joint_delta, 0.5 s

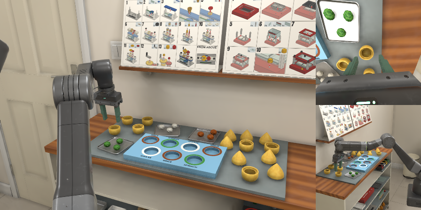R joints -21 54 32 -3 89 33, 742 182 909, 10 -2 -99, 21 98 0, 58. Torso joints 280. Base. Camera -307 -278 1385, 91 22 -35, 22 -98 -4

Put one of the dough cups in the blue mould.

R500501490500510499500 T487
